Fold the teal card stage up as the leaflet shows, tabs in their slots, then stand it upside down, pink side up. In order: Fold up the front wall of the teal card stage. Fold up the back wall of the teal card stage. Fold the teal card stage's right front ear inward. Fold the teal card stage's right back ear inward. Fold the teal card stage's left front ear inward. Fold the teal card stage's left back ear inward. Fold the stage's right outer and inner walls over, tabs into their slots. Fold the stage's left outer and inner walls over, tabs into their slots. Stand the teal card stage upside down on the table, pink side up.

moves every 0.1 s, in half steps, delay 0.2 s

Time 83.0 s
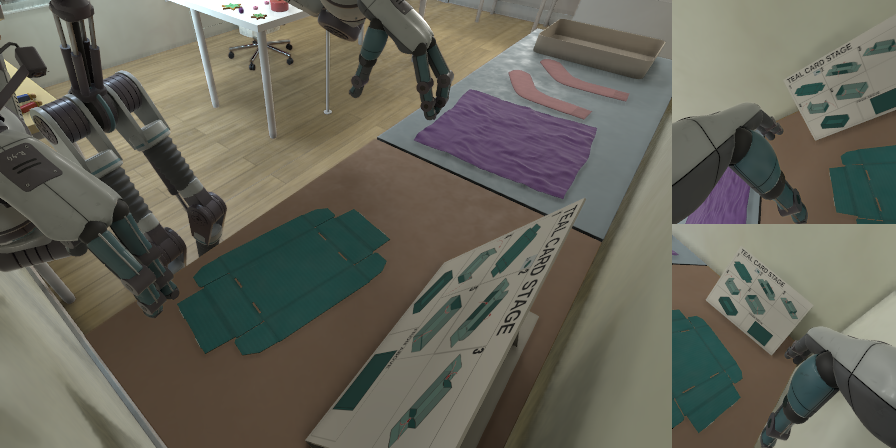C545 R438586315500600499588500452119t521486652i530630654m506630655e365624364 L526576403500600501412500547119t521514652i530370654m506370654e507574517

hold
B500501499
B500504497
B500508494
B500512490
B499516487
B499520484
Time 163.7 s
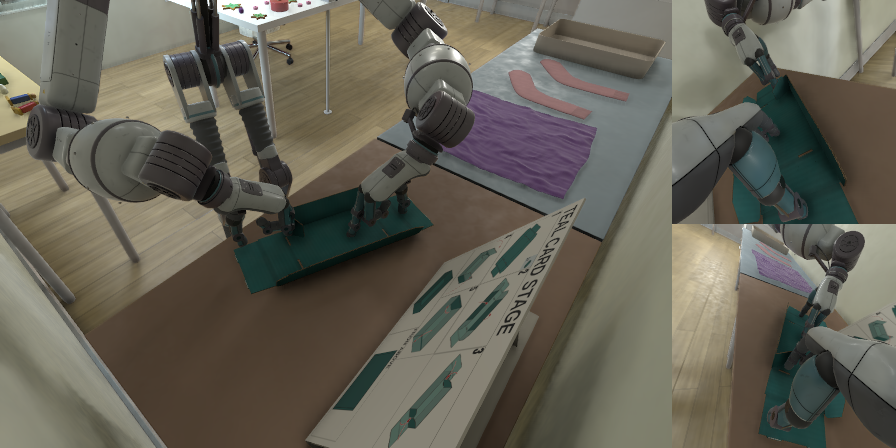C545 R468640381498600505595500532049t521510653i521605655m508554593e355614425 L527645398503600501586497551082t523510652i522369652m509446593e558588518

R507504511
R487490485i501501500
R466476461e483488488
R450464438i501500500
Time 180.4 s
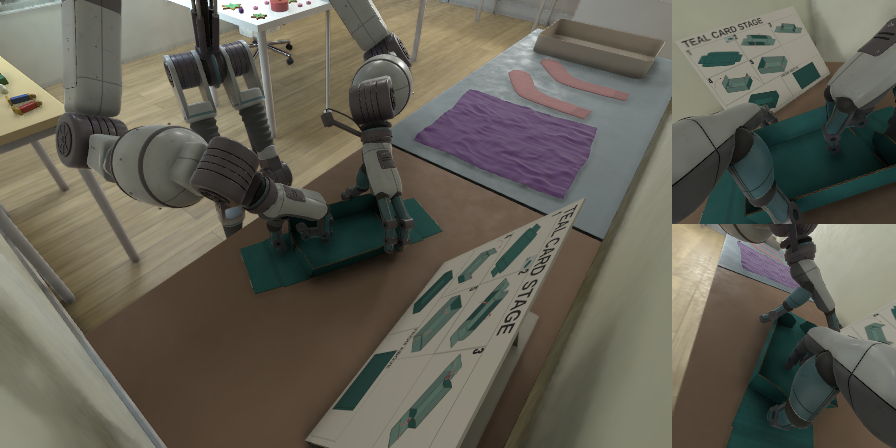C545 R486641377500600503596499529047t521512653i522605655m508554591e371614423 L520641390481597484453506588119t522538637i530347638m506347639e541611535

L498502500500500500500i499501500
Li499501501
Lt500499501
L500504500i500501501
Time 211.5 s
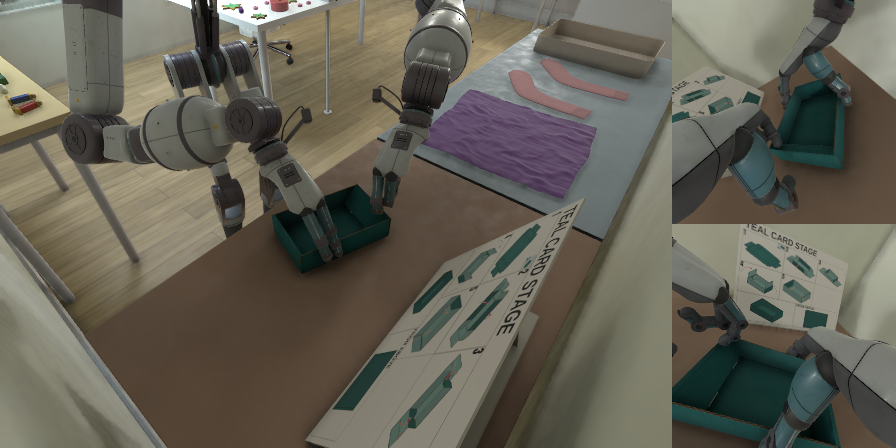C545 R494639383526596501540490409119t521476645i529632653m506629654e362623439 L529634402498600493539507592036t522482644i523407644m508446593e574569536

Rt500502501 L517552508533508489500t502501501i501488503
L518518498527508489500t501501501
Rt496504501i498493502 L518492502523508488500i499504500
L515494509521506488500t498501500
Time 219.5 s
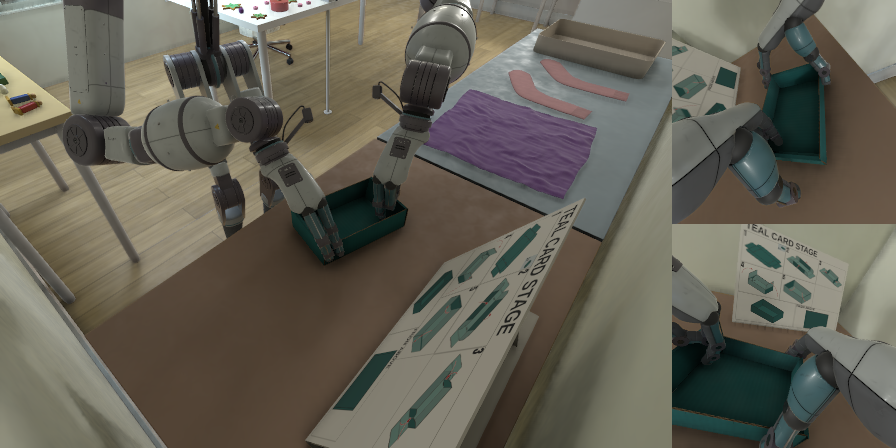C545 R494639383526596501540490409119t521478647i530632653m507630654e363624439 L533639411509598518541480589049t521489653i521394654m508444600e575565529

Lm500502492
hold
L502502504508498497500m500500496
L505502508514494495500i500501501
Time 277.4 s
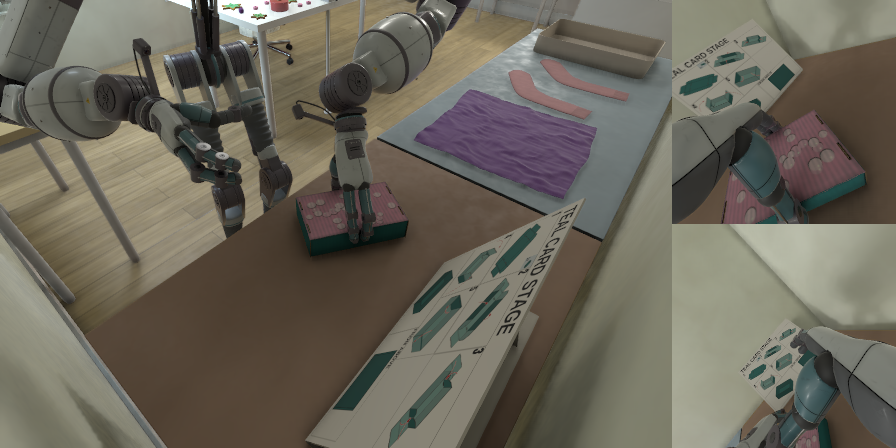C545 R463586385598519507508496400119t521462637i530653638m506653639e309607456 L509638396498600493470506595119t522518649i531367652m506369654e570566516

hold
hold
R500500496
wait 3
L500506500t498493501i499512504m500506501
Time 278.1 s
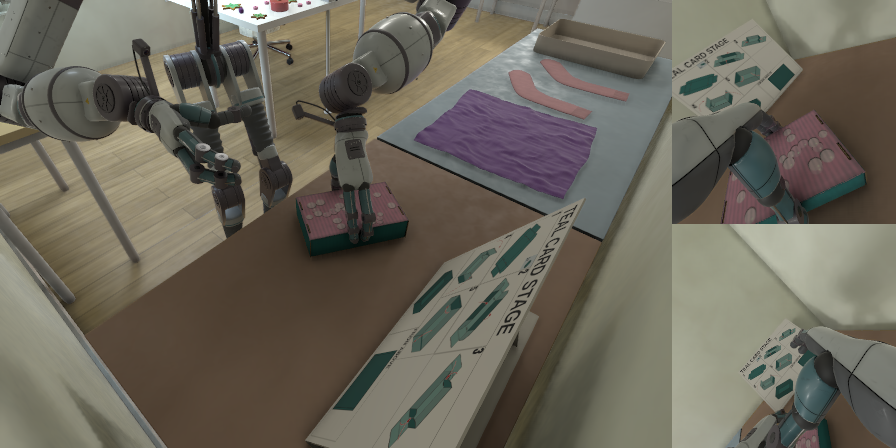C545 R463586384598519507508496400119t521462637i530653638m506653639e309607456 L509637396498600493470506595119t521519648i531366652m506369654e570566516

L500504500t500498500i500504501m500502500
Lt500501500i500501500m500499500
Li500499500
L500504502t500500499i500496498m500499499
L500500502i500498499m500498499
L500484502t500502498i500493497m500497498
L502462502t507507496i500491493m500492495e508476497
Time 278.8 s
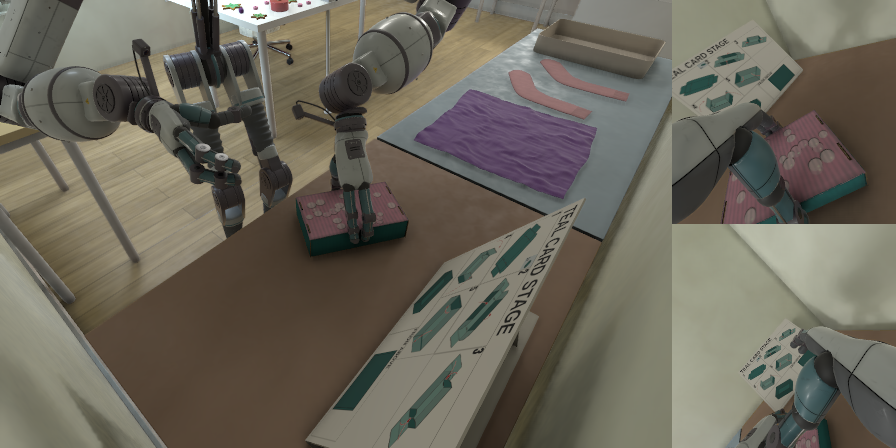C545 R463586384598519507508496400119t521462637i530653638m506653639e309607456 L509638396498600493470506595119t522521647i531364651m506368654e570566516

L508436503500500502500t501511494i500489492m500489493e516462504
L517422508499500506500t500512493i499490491m500490492e524456518
L530424519497500512500t496511491i499491492m500490492e530458541
L543426526498500516500i499494494m500490492e534458559
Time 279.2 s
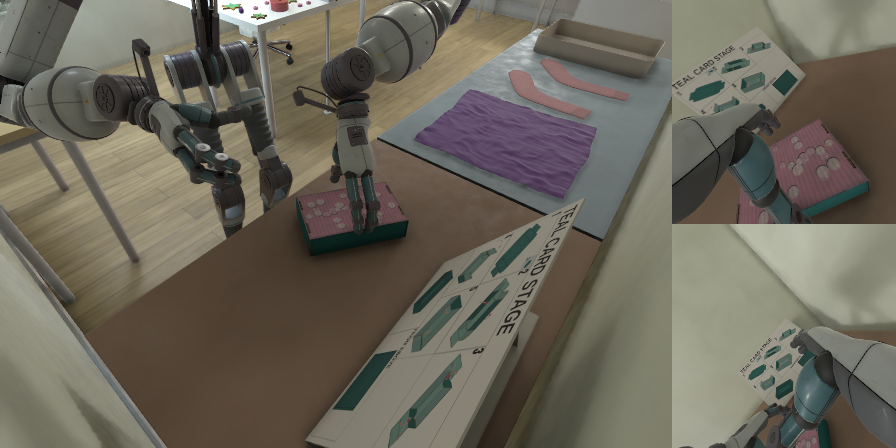C545 R463586384598519507508496400119t521462637i530653638m506653639e309607456 L510628396497600493470506595119t525531642i531355645m506358648e572562517

L555432533496500518500t498501497i500497497m500493495e533458573
L558436535494500521500t499499501e532460581
L551448531496500518500t500498502
L538460522497500514500t500499502
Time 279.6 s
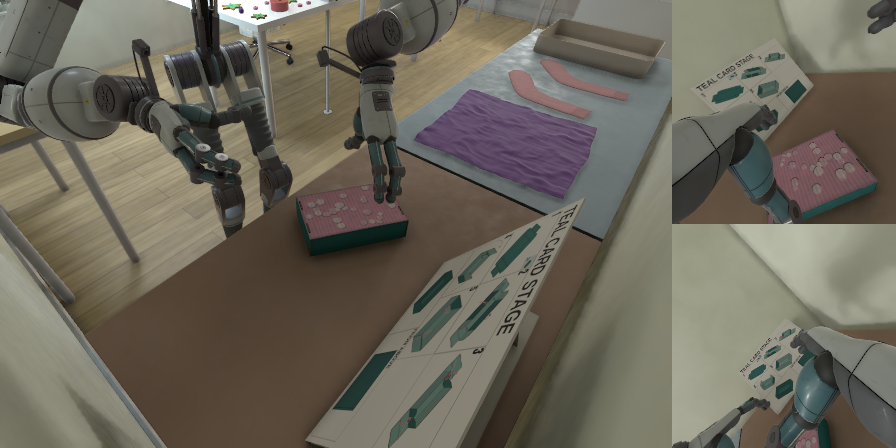C545 R463586384598519507508496400119t521462637i530653638m506653639e308607456 L518614402486599490469505595119t521539635i530348638m506347639e578553527

L521478510
hold
hold
hold
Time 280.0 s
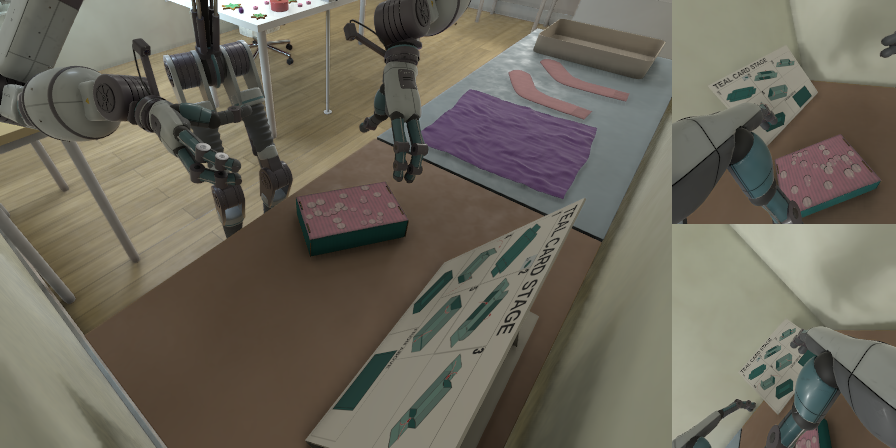C545 R463586384598519507508496400119t521462637i530653638m506653639e309607455 L524606406478597488469505595119t521537637i530348638m506347639e582548539

hold
hold
hold
hold
hold
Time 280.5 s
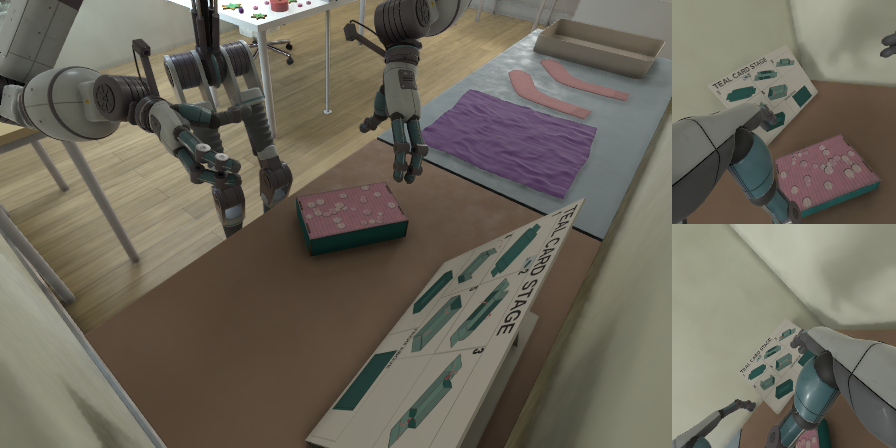C545 R463586384598519507508496400119t521462637i530653638m506653639e309607456 L524607406478597488469505595119t521537637i530348638m506347639e582548539

hold
hold
hold
hold
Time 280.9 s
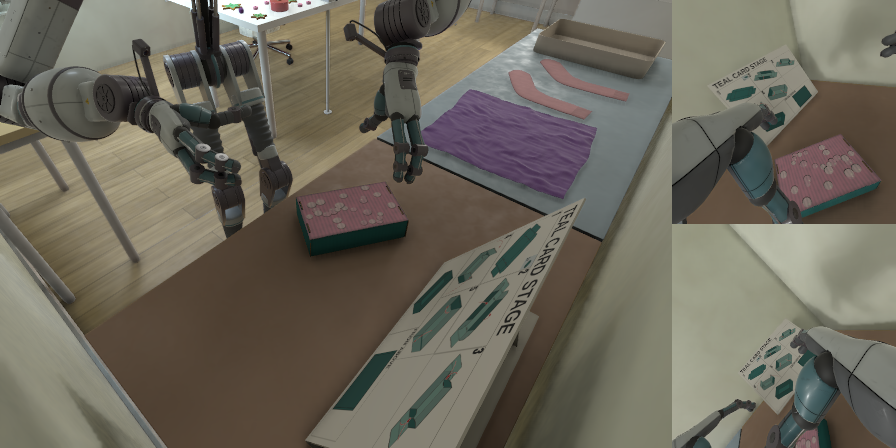C545 R463586384598519507508496400119t521462637i530653638m506653639e309607456 L524607406478597488469504595119t521537637i530348638m506347639e582548539

hold
hold
hold
hold
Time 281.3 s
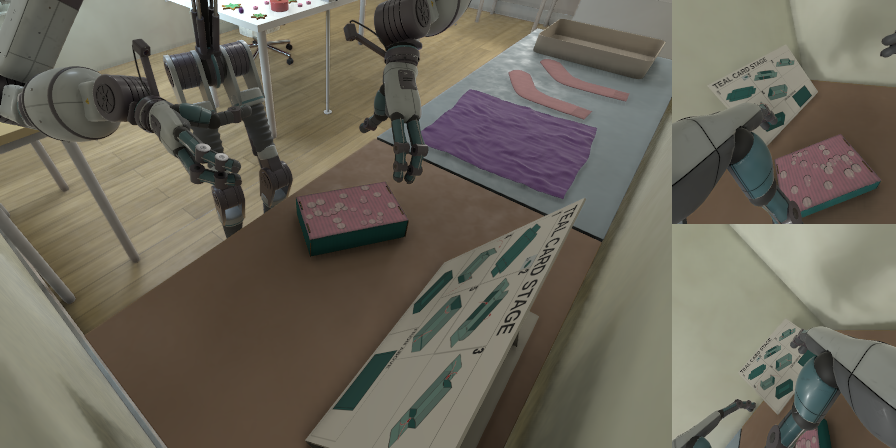C545 R463586384598519507508496400119t521462637i530653638m506653639e309607456 L524607406478597488469504595119t521537637i530348638m506347639e582548539

done
